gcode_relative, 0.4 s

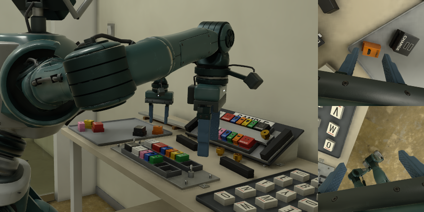R 370 -345 212, 0 0 -100, -52 -86 0, 110. L 469 456 64, -1 0 -100, -92 40 1, 50. Base. Camera 79 -1062 435, 24 95 -19, 97 -24 3

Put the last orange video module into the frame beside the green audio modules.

T2 G91 G1 X-0.3 Y1.5 Z-27.6
